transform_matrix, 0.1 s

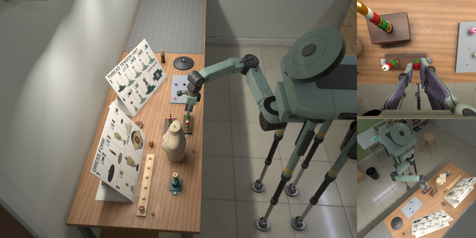R 666 -132 89, 15 -1 -99, -3 -100 0, 16. Base. Camera 614 1053 1360, 6 -66 -75, -100 -7 -2
matrix: 0.988 -0.027 0.154 0.666 -0.027 -1.000 -0.007 -0.132 0.155 0.003 -0.988 0.089; gripper: 0.016
base: 0.000 0.000 0.000

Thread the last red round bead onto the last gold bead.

matrix: 0.987 -0.028 0.156 0.666 -0.027 -1.000 -0.006 -0.133 0.156 0.002 -0.988 0.080; gripper: 0.027
